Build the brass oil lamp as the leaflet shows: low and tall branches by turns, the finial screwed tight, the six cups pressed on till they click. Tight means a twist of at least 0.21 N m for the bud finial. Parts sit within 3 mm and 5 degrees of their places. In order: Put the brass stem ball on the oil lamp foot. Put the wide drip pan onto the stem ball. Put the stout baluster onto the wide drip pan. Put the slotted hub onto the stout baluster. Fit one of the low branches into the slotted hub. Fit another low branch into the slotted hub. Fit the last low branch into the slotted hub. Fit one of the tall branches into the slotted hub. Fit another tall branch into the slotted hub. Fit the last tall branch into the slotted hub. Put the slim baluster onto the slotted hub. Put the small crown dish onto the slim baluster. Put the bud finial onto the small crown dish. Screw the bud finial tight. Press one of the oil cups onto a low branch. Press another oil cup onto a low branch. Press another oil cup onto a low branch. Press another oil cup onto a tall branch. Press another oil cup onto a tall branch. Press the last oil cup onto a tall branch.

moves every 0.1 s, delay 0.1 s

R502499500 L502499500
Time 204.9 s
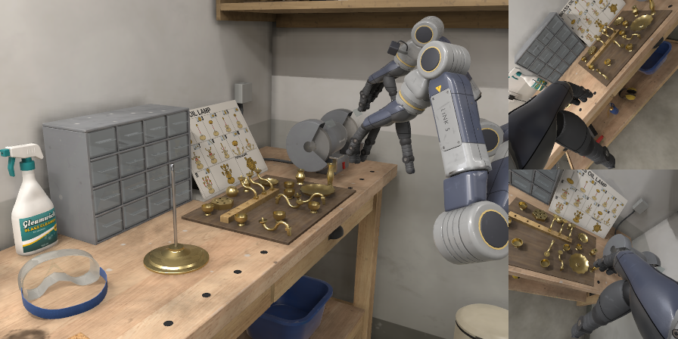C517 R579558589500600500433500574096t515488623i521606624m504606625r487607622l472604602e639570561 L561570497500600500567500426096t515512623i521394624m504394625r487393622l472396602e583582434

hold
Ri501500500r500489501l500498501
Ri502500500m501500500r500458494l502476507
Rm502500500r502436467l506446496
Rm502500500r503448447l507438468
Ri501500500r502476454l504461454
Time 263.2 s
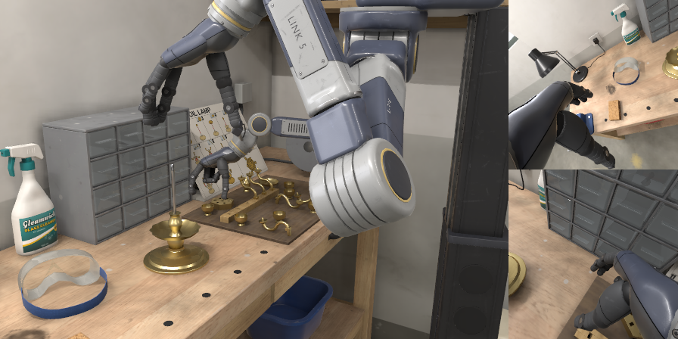C517 R463615584488593465403497525080t515499625i523594625m506594625r490541566l479539559e572574591 L475535424500600500596500473096t515512623i521394624m504394625r487393622l472396602e527547382

R512508553502491498500
R511507543501494499500
R509506532e497491510
R506506519501500500500e499495505
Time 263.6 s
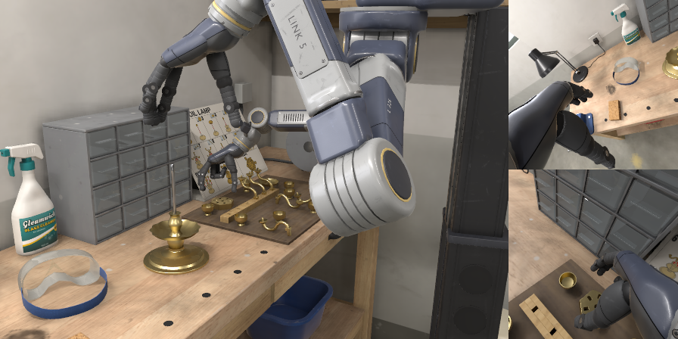C517 R468619605495594465401500514080t515499625i523594625m506594625r490541566l479539559e570569598 L475534424500600500596500473096t515512623i521394624m504394625r487393622l472396602e527547382

R504506508e500499501
R502504501
hold
hold
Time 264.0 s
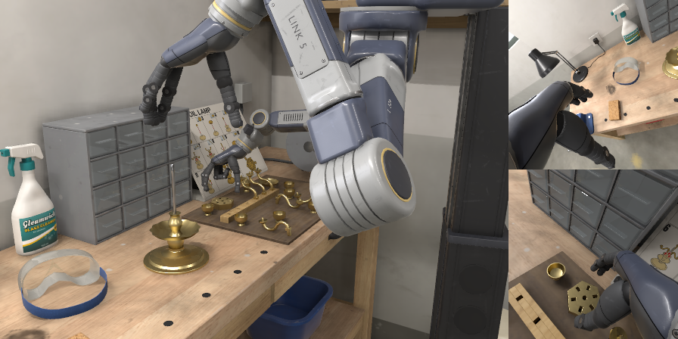C517 R469621609495594466401500514080t515499625i523594625m506594625r490541566l479539559e570568598 L475535424500600500596500473096t515512623i521394624m504394625r487393622l472396602e527547382

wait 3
R501500499
hold
hold
R501499499
hold
R501501500t500503500i500495500m500496500
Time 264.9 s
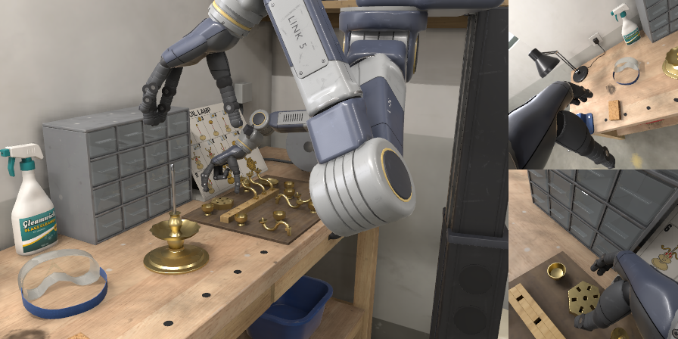C517 R468621608495594466401500514080t515499625i523594625m506594625r490541566l479539559e570569598 L475535424500600500596500473096t515512623i521394624m504394625r487393622l472396602e527547382

R501507500t500504500m500495500
R502512499t500504500i500495500m500495500
R502516499t500504500i500495500m500495500
R502517500t500504500i500495500m500495500
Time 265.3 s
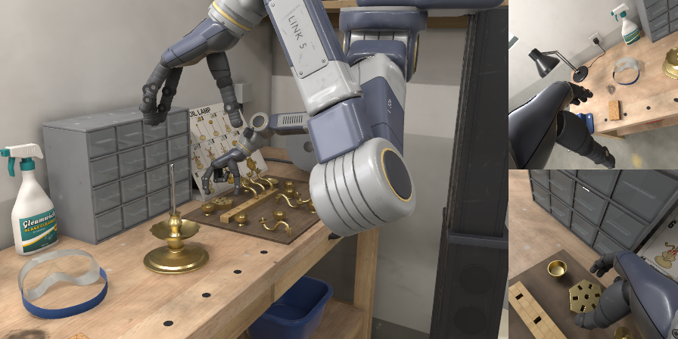C517 R469625608495594466401500514071t515503625i523589625m506589625r490541566l479539559e569570597 L475534424500600500596500473096t515512623i521394624m504394625r487393622l472396602e527547382

R501514500t500504500i500495500m500495500
R501510500t500504500i500495500m500495500
R501506500t500504500i500495500m500495500
Rt500504500i501500500m500500501
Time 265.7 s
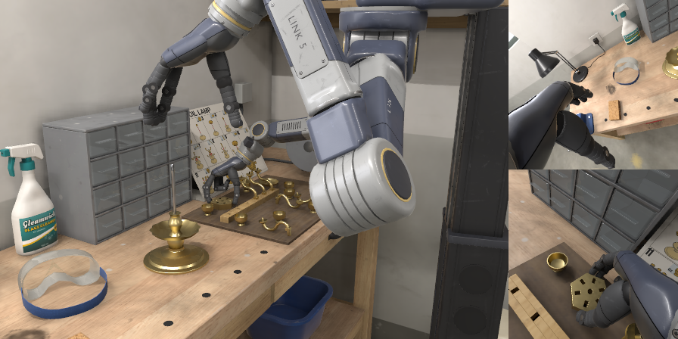C517 R469631608495594466401500514062t515507625i524584625m506584625r490541566l479539559e568571596 L475535424500600500596500473096t515512623i521394624m504394625r487393622l472396602e527547382

Rt500515499i500493500m500493499r500500498l500500499
Rt502532495i499485499m500486497r500500497l500500497
Rt503545489i498477497m499478494
Rt503543489i498477496r500500497
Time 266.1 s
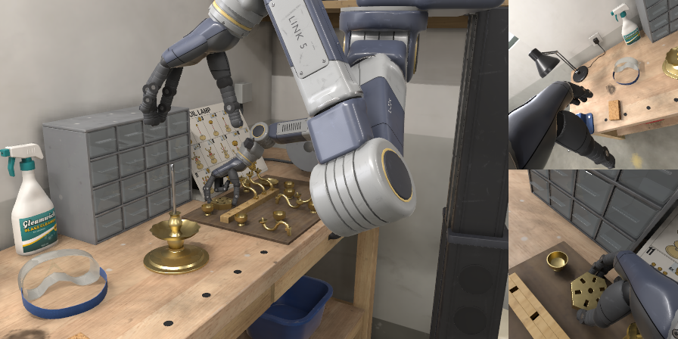C517 R469631608495594466401499514058t515510624i524583625m507583625r490541564l479539557e568571595 L475534424500600500596500473096t515512623i521394624m504394625r487393622l472396602e527547382

Rt503545487i498475495m499476493r500500497l501501498
Rt504545487l501501498
Rr500500497l501501498
Rl500500498
R501499500m499477494r500501497l500500498
R501493500
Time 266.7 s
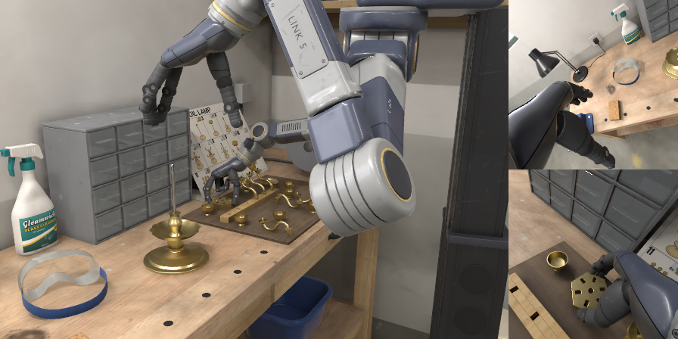C517 R469631608495594466401500514057t515510624i524582625m506582625r490540560l479540554e568571596 L475535424500600500596500473096t515512623i521394624m504394625r487393622l472396602e527547382

R501484498r500501497l500501498
R497472490500503501500e507496505
R494462480500505500500
R490457467500506500500r500501499l500501499
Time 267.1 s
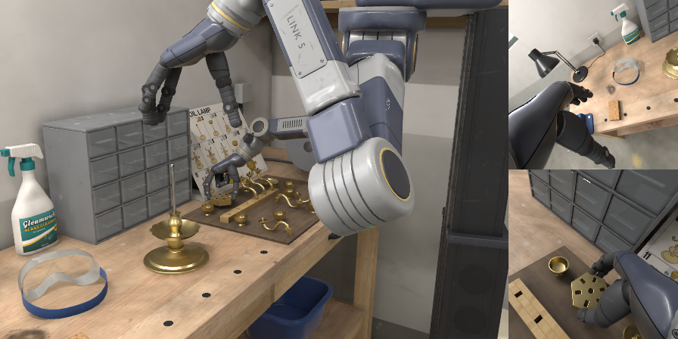C517 R468624605494594466401500517057t515510625i524582625m506582625r490541557l478541551e571570597 L475534424500600500596500473096t515512623i521394624m504394625r487393622l472396602e527547382

R487457457499507500500
R486458453499509500500
R486458453500510500500
R486459452500510500500
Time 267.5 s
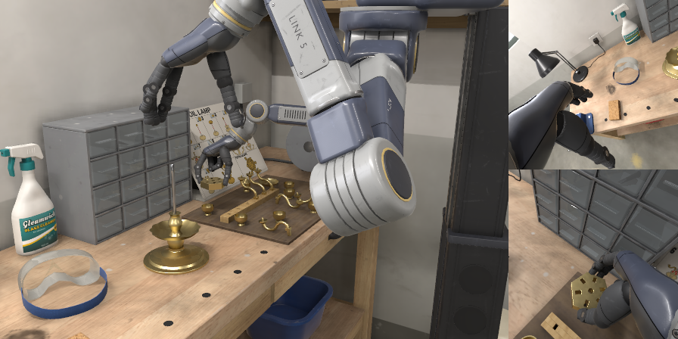C517 R462605587490594467404500528057t515510625i524582625m506582625r490542556l478542551e569571595 L475534424500600500596500473096t515512623i521394624m504394625r487393622l472396602e527547382

R487461451499509500500e473497500
R488462450499509500500e468495501
R489464449500508500500e462492499
R490466447500506500500e457489497
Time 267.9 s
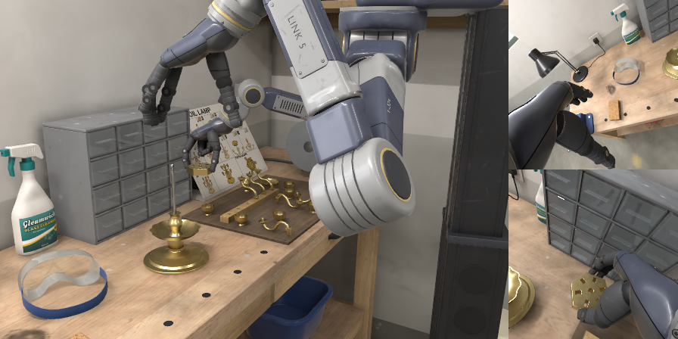C517 R456589565486594469409500542057t515510625i524582625m506582625r490542556l478542551e555569594 L475535424500600500596500473096t515512623i521394624m504394625r487393622l472396602e527547382

R490468446499505500500e454486494
R491469445e452484490
R491471445e451481486
R492473447e453480482
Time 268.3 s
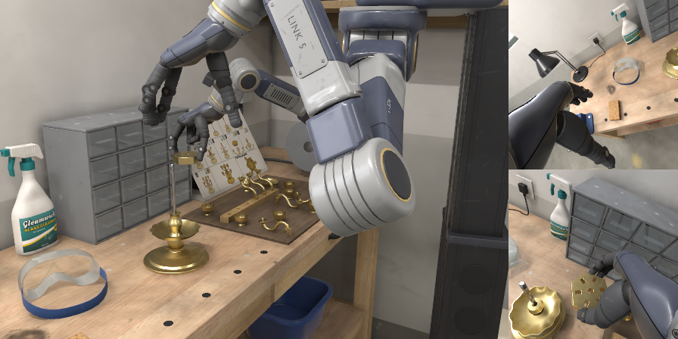C517 R452576541484594469412500547057t515510625i524582625m506582625r490542556l478542551e534563589 L475535424500600500596500473096t515512623i521394624m504394625r487393622l472396602e527547382

R493476451500500501500e458481478
R496486463e472487481
R498498478e487495488
R500505492
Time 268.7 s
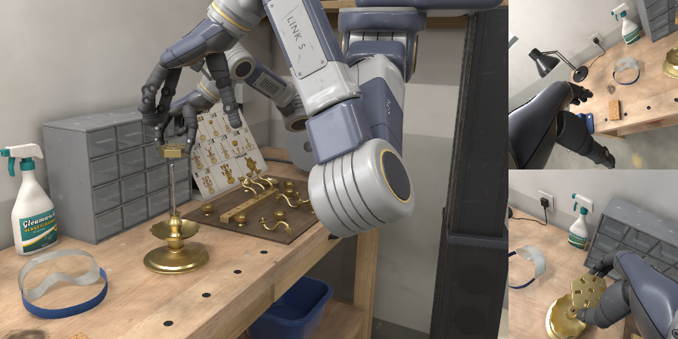C517 R448569522484594470412500547057t515510625i524582625m506582625r490542556l478542551e522557581 L475535424500600500596500473096t515512623i521394624m504394625r487393622l472396602e527547382

R502507500
hold
R502499501
hold
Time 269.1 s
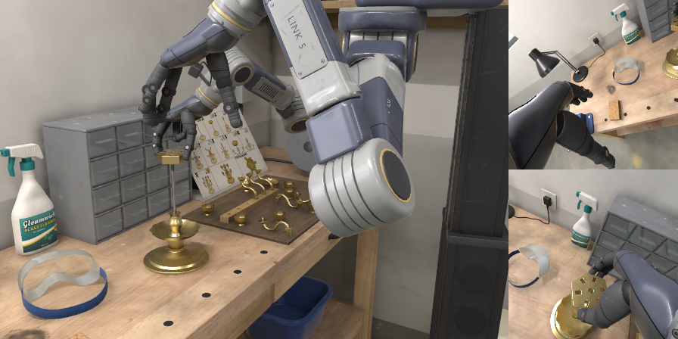C517 R448571521484594470412500547057t515510625i524582625m506582625r490542556l478542551e523558581 L475535424500600500596500473096t515512623i521394624m504394625r487393622l472396602e527547382

hold
R501499501
R501501501
R501503502
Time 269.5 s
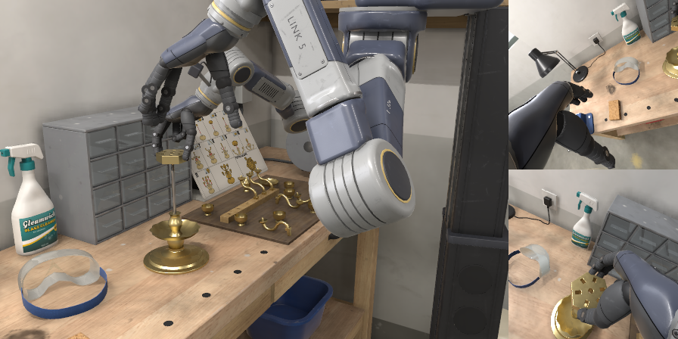C517 R448572520484594470412500547057t515510625i524582625m506582625r490542556l478542551e523558581 L475535424500600500596500473096t515512623i521394624m504394625r487393622l472396602e527547382

R501503502
R501503501
R502503501
R502503501
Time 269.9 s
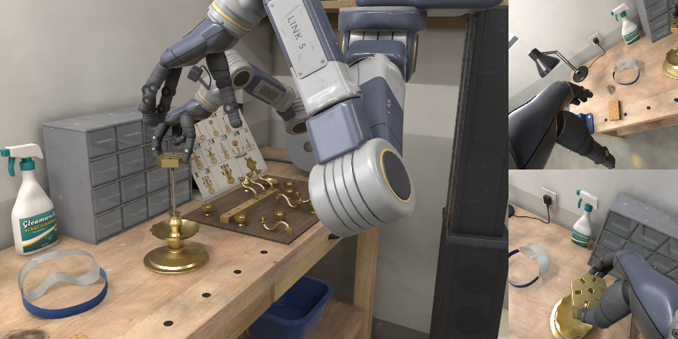C517 R448574520484594470412500547057t515510625i524582625m506582625r490542556l478542551e524560581 L475535424500600500596500473096t515512623i521394624m504394625r487393622l472396602e527547382

R502502500500500500500
R502501501
R502500501
hold
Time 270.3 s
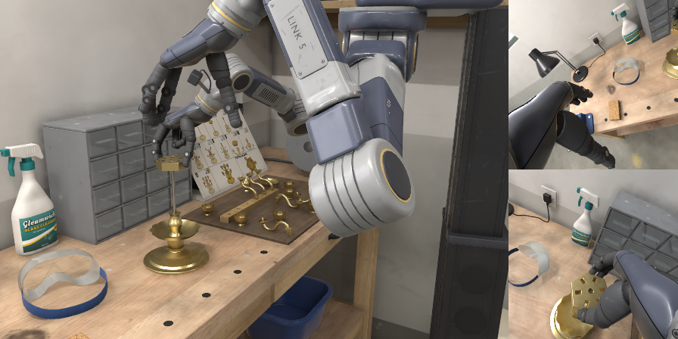C517 R448576521484594470412500547057t515510625i524582625m506582625r490542556l478542551e524560581 L475535424500600500596500473096t515512623i521394624m504394625r487393622l472396602e527547382

hold
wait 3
R502497502
hold
hold
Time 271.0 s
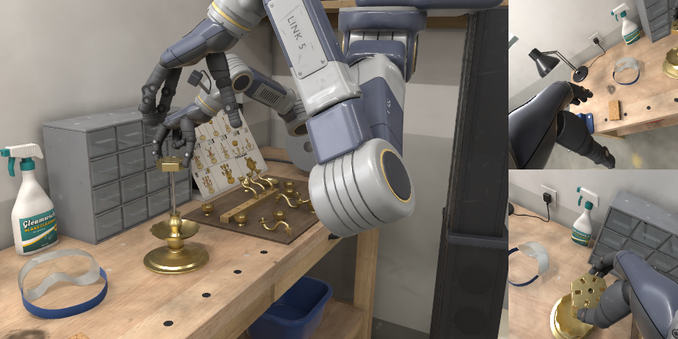C517 R448575521484594470412500547057t515510625i524582625m506582625r490542556l478542551e524560581 L475535424500600500596500473096t515512623i521394624m504394625r487393622l472396602e527547382

hold
R502507501
R502516501
R502524501e510509500
R502529501e511510500
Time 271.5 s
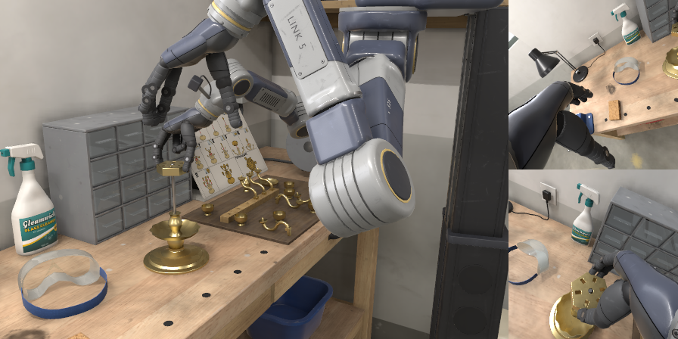C517 R448581521484594470412500547057t515510625i524582625m506582625r490542556l478542551e527563581 L475535424500600500596500473096t515512623i521394624m504394625r487393622l472396602e527547382

R502531501e513512498
R502531501e513512497
R502530501e511510497
R502527501e510508497
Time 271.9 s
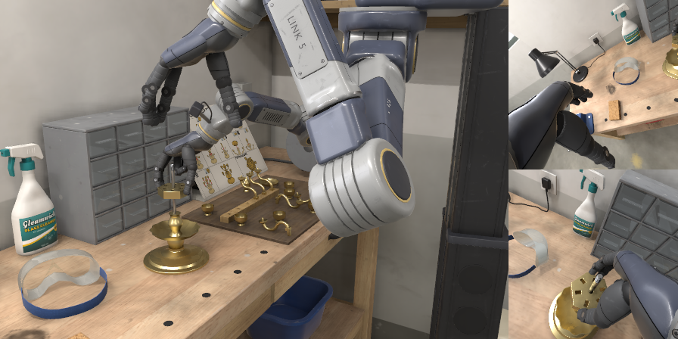C517 R448595521484594470412500547057t515510625i524582625m506582625r490542556l478542551e533568580 L475535424500600500596500473096t515512623i521394624m504394625r487393622l472396602e527547382

R502519501e507506497
R502511501t506545487i497475495m500477494r499501499e503503498
R502504501
hold
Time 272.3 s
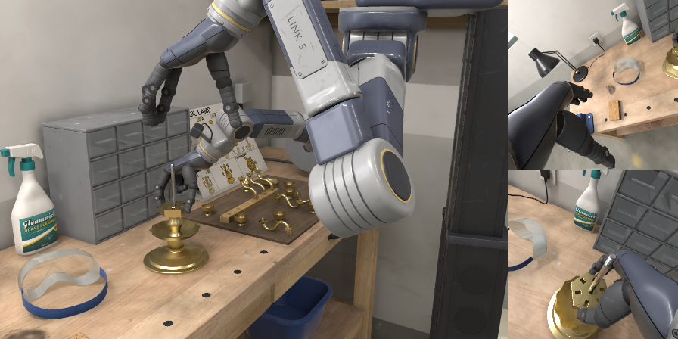C517 R448603521484594470412500547057t516510625i523582625m506582625r490543556l478542551e536570579 L475535424500600500596500473096t515512623i521394624m504394625r487393622l472396602e527547382

hold
R502501500t502535493i499481497m500483496
Rt500512499i500493500m500494499
R502501500t500499500i500501500m500501500
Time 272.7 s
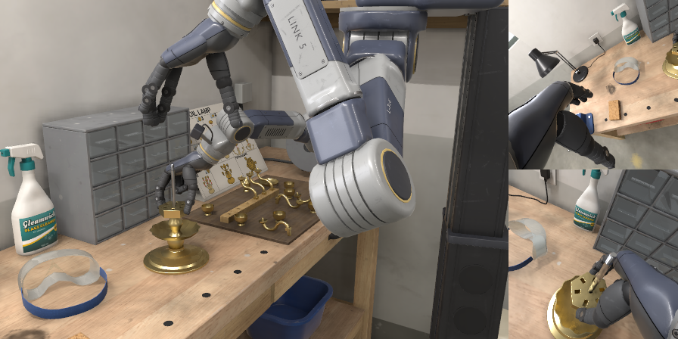C517 R448603521483594470412499547058t517509625i523583625m506582625r489543556l478542551e536570579 L475535424500600500596500473096t515512623i521394624m504394625r487393622l472396602e527547382

Rt500498500i500502500m500502500
Rt500497500i499503500m500503500
R501499501t500497500i500504500m500504500
R503490503t499491499i500512500m500511500r500498504l501498503
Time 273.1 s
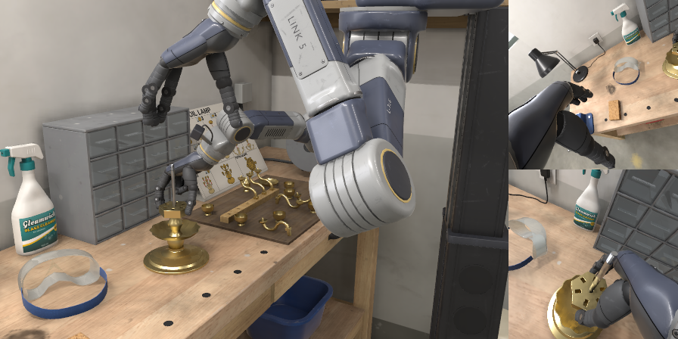C517 R448604521484594470412500547065t517506625i522586625m506586625r489543556l478542551e536570579 L475535424500600500596500473096t515512623i521394624m504394625r487393622l472396602e527547382

R504480507t499494499i501509500m500509500r500499504l500499503
R505471509t498497500i501503500m500504500r501498507l501498506
R506466510i501497500r500500504l500499503e493490509
R505471507t499501500l501498504e491489508
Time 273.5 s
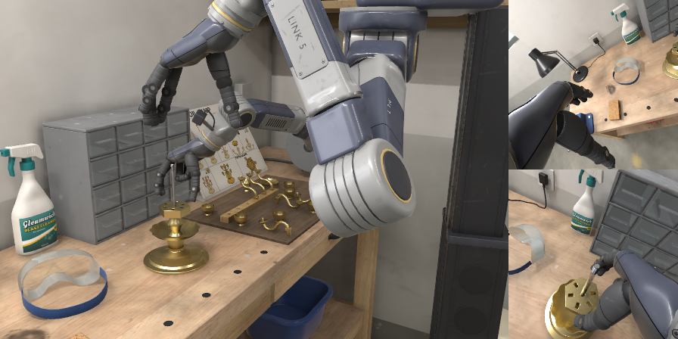C517 R450592524484594470412500547078t515500624i524593626m506593625r490541562l478540556e534568582 L475535424500600500596500473096t515512623i521394624m504394625r487393622l472396602e527547382

R503479503t500501500r500500502l501499503
R501489500t500501500r500500502
R501496500r500500502
Rr500500502l500500501
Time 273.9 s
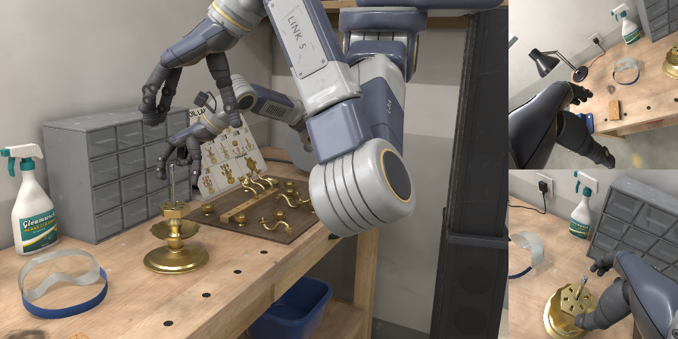C517 R450587524484594470412500547076t515501624i524592626m506593625r490541565l479539559e532566583 L475535424500600500596500473096t515512623i521394624m504394625r487393622l472396602e527547382

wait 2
Rt500499500i499502500m500494499
Rt500494500i496507500m499474491
Rt500490500i493511499m499460473r500499500
Rt500488499i493511498m500460460
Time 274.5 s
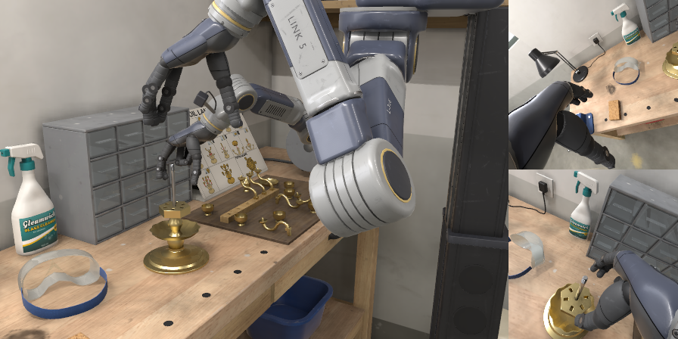C517 R450587525484594470412500547073t515498624i522597626m505576621r490541566l479539559e532566583 L475535424500600500596500473096t515512623i521394624m504394625r487393622l472396602e527547382

Ri495507498m501476460
hold
hold
Rm500500496
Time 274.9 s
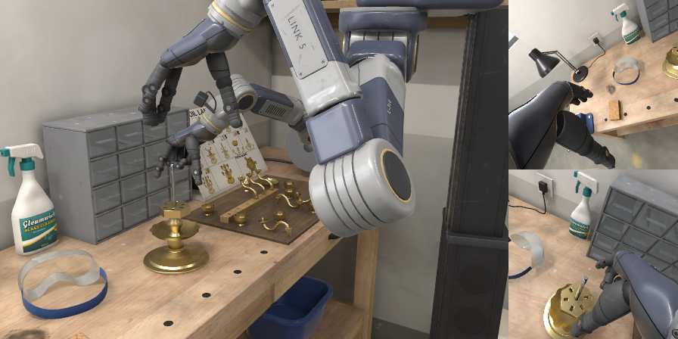C517 R450587525484594470412500547071t515488623i515606624m506544577r490540566l479539559e532566583 L475535424500600500596500473096t515512623i521394624m504394625r487393622l472396602e527547382

hold
hold
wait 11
R504501504500497500500t500507501i500492502
R509504507500493500500t500515501i500482502
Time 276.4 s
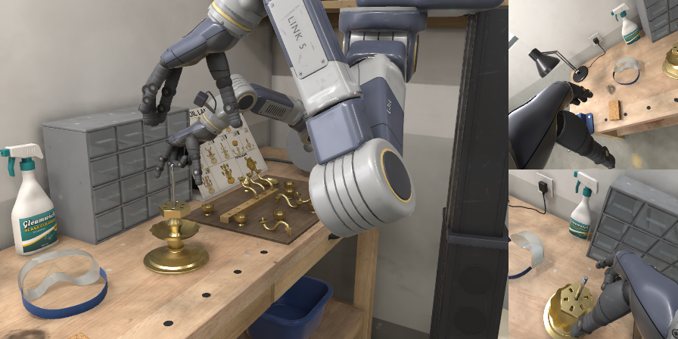C517 R450587525484594469411500545070t515489623i515604624m506544574r490540566l479539559e533566584 L475535424500600500596500473096t515512623i521394624m504394625r487393622l472396602e527547382

R518508513500489500500t500515501
R527512519500484500500t500512500i500488500
R533513523500479500500t500512500i500489500e547507521
R536514524500475500500t500514500i500489500e548501523
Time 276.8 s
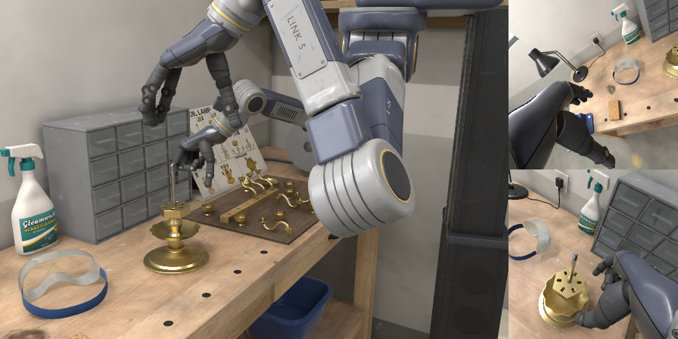C517 R461592532492594467403500523043t515507624i515585625m506544574r490540566l479539559e549570591 L475535424500600500596500473096t515512623i521394624m504394625r487393622l472396602e527547382

R535514522500474500500t500513500i500488500e544495522
R534514520500474500500t500511500i500488500
R534514519500473499500t500509500i500488500
R534515518500473499500t500508500i500494500
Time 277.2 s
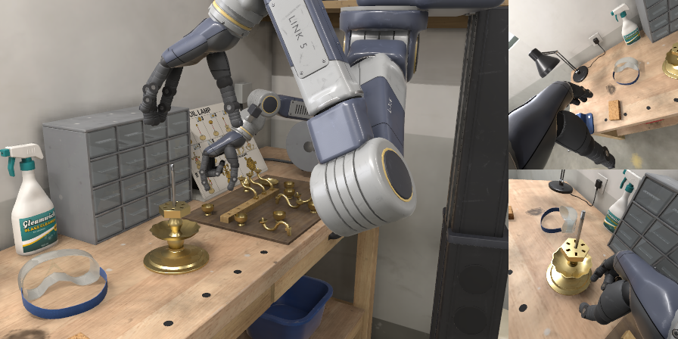C517 R476598541505594467401500484021t515521625i515570626m506544574r490540566l479539559e567567600 L475535424500600500596500473096t515512623i521394624m504394625r487393622l472396602e527547382

R534515517501474500500t500508500i500494500
R535515516501474500500t501509498i501488497m500500499r500500499
R537515515500474500500t500502500i500497500m501500500r500500501
R538516514500474500500t500507498i500492498r500501500
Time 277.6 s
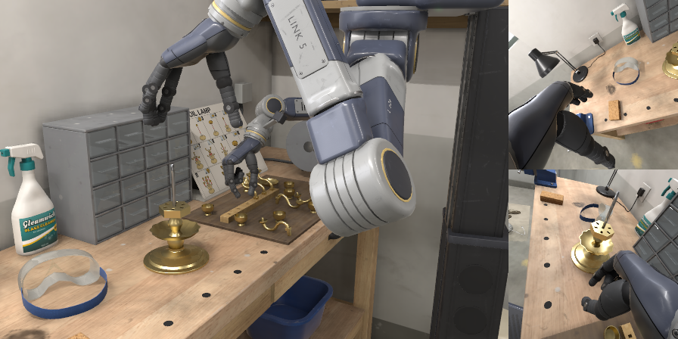C517 R491605549517595472415499447006t516530624i516560624m506544573r490540565l479539559e577562605 L475535424500600500596500473096t515512623i521394624m504394625r487393622l472396602e527547382

R538518514500474500500t499498501i499505501m500500501r500500501
R537518514500475499500
R532515512501480499500
R525513509501486500500
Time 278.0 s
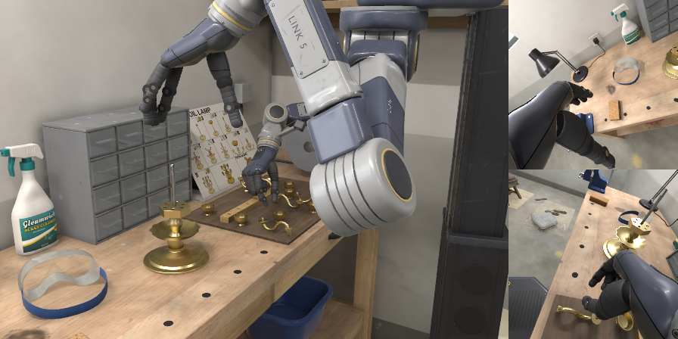C517 R507613555525595480438500421010t515529624i515564625m506544574r490540566l479539559e582560606 L475535424500600500596500473096t515512623i521394624m504394625r487393622l472396602e527547382

R515510505500491500500
R508508502500495500500
R503504501500497500500
hold
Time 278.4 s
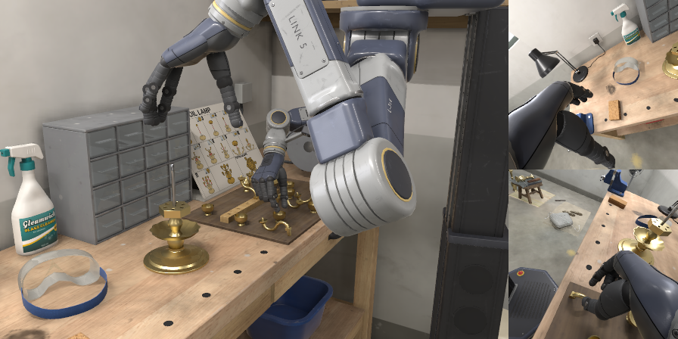C517 R511616556527595482446499416010t515529625i515564625m506544574r490540566l479539559e583560605 L475534424500600500596500473096t515512623i521394624m504394625r487393622l472396602e527547382

R501500500
hold
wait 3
R500500499
hold
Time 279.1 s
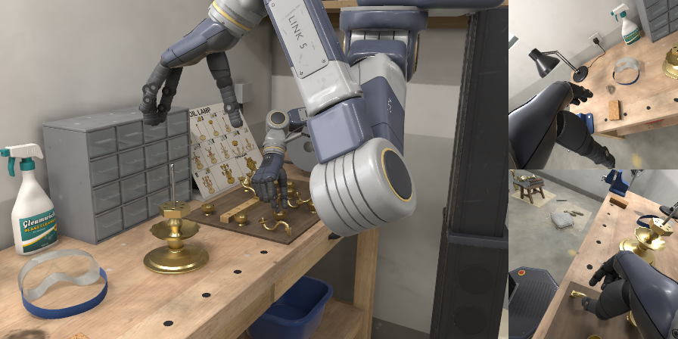C517 R511616556527595482446499416010t515529625i515564625m506544574r490540566l479539559e583560605 L475535424500600500596500473096t515512623i521394624m504394625r487393622l472396602e527547382

hold
hold
R501506500e498499501
R501514500
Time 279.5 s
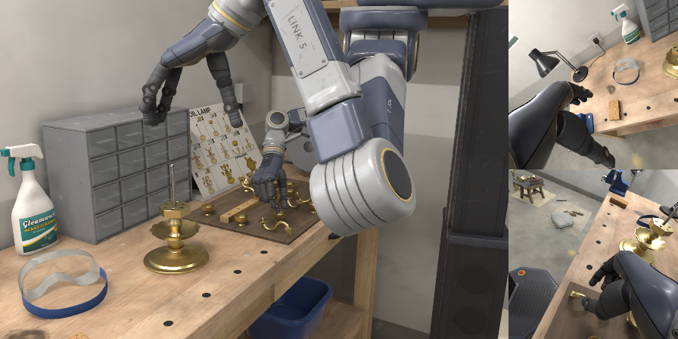C517 R511617556527595482446499416010t515529625i515564625m506544574r490540566l479539559e583560606 L475534424500600500596500473096t515512623i521394624m504394625r487393622l472396602e527547382

R501517500
R500517500
R501515500
R501511500
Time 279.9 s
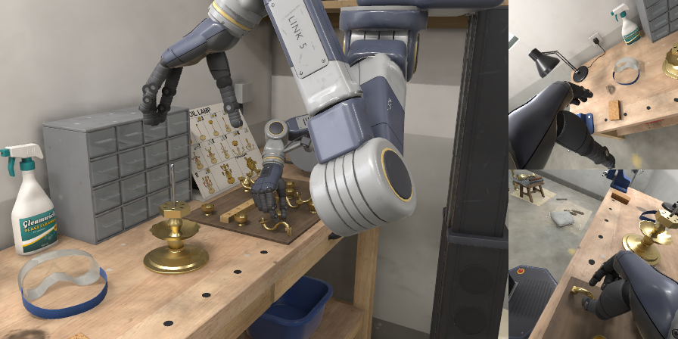C517 R511625556527595482446499416010t515529625i515564625m506544574r490540566l479539559e582562604 L475535424500600500596500473096t515512623i521394624m504394625r487393622l472396602e527547382

R501506500501500500500
hold
hold
hold
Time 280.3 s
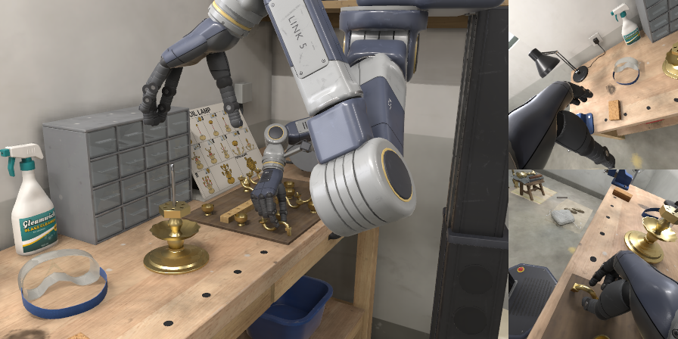C517 R511626556527595483446500416010t515529625i515564625m506544574r490540566l479539559e582563603 L475535424500600500596500473096t515512623i521394624m504394625r487393622l472396602e527547382

Rt500506500i500496500
R501499500
Rt500506500i500496500
Rt500505500i500495500
Rt500505500
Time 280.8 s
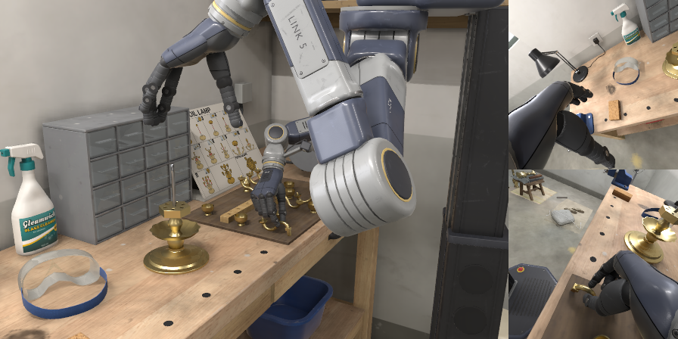C517 R511626556527595483446500416001t515535625i516560625m506544574r490540566l479539559e582563603 L475535424500600500596500473096t515512623i521394624m504394625r487393622l472396602e527547382

Rt500505500i501495500
Rt500503499i500497499
Rt501511496i502489496m500500498r500500498l500501499
Rt502518492i503482492m500500497r500500497l501500497
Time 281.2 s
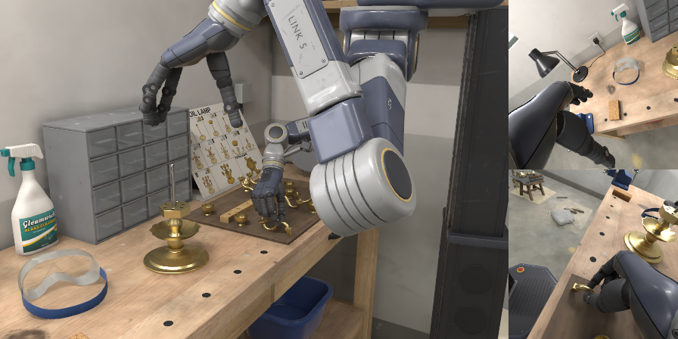C517 R511626556527595483446500416000t515537625i516558625m506544574r490540566l479539559e582563603 L475535424500600500596500473096t515512623i521394624m504394625r487393622l472396602e527547382

Rt503521491i504480491
Rt502521491i504480491m500500497r500500497l501501497
R501499500m500500497r500500497l501500497
Rt504520492m500500497
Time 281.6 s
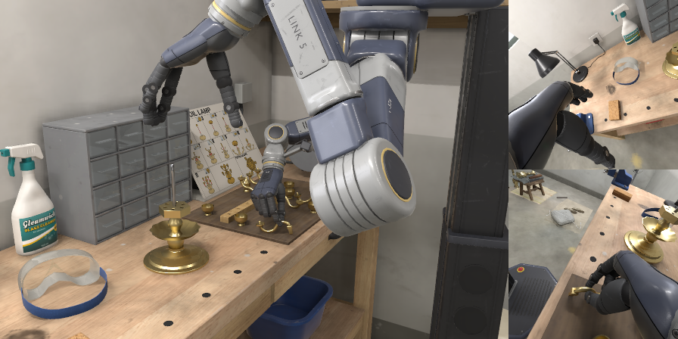C517 R511626556527595483446500416000t512539623i519557625m506544570r490540562l479540555e582563603 L475535424500600500596500473096t515512623i521394624m504394625r487393622l472396602e527547382

Rm500500497r500500497l500500498
hold
Rt507520492m500500497r500501497l500501498
hold
